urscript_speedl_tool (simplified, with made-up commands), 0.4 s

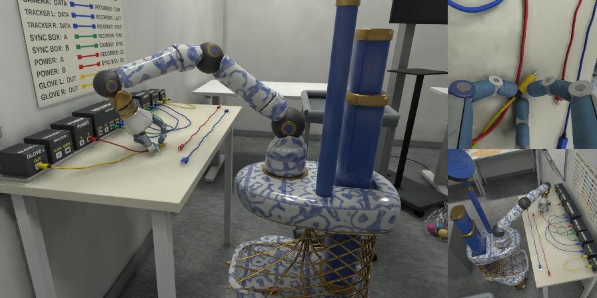R -208 349 972, 42 84 35, 87 -27 -42, 15, tips 0 -16 133, 13 8 133, -13 8 132. Base. Camera 1156, 0 35 94, 100 -1 0

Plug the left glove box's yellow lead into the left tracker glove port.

speedl(in_tool([-0.003, -0.001, 0.004, 0.00, 0.00, 0.00]), a=5)
rq_move(243)
set_thumb([0.000, 0.005, -0.003])
set_index([0.000, -0.001, -0.002])
set_middle([0.016, -0.009, 0.000])
set_base([0.000, 0.000, 0.000])
